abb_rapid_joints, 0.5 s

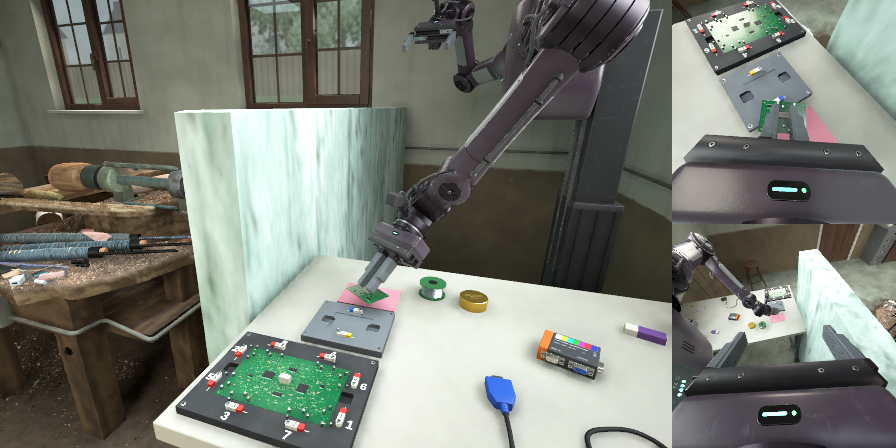R joints 69 60 -24 136 -66 27 -79, 352 -35 540, 15 86 -49, 99 -16 2, 110. L joints 13 84 -71 108 7 -60 -55, 369 517 54, 45 59 -67, 80 -60 0, 14. Torso joints 804. Camera 230 1106 375, 31 -90 -32, -94 -33 0
T_ROB_R: MoveAbsJ [68.6,59.7,-24.3,136.4,-65.7,26.9,-78.9], vmax, fine, tool0;
T_ROB_R: g_MoveTo 110.0;
T_ROB_L: MoveAbsJ [12.6,83.8,-71.2,108.3,6.8,-60.4,-54.7], vmax, fine, tool0;
T_ROB_L: g_MoveTo 13.8;
Set_torso [803.6];

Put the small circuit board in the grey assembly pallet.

T_ROB_R: MoveAbsJ [68.5,59.8,-24.3,136.5,-65.6,26.9,-78.9], vmax, fine, tool0;
T_ROB_L: MoveAbsJ [3.2,66.4,-33.7,90.0,-45.2,-71.0,-17.9], vmax, fine, tool0;
T_ROB_L: g_MoveTo 0.2;
